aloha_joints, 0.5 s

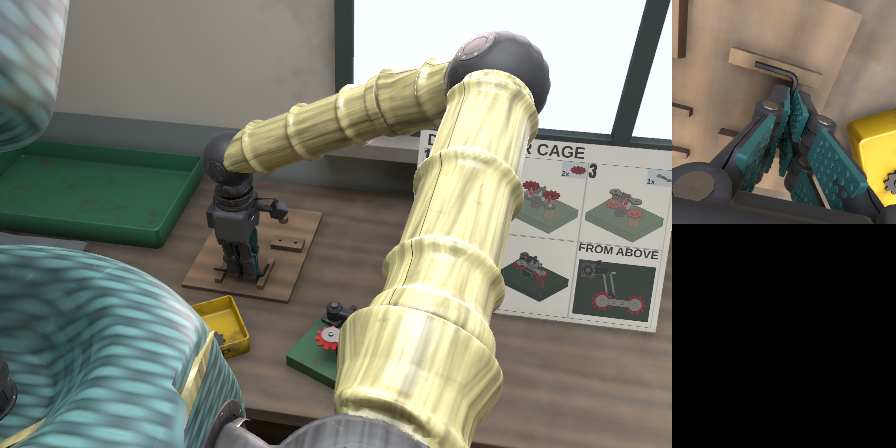R joints 102 14 56 92 -78 -59 -14, 741 63 39, 0 0 -100, -100 8 0, 4. Torso joints 661. Camera -182 -251 897, 77 12 -62, 15 -99 -1
[1.776, 0.244, 0.972, 1.611, -1.364, -1.027, -0.243, 0.04, 0.661]

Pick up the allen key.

[1.775, 0.244, 0.971, 1.611, -1.365, -1.025, -0.243, 0.12, 0.661]
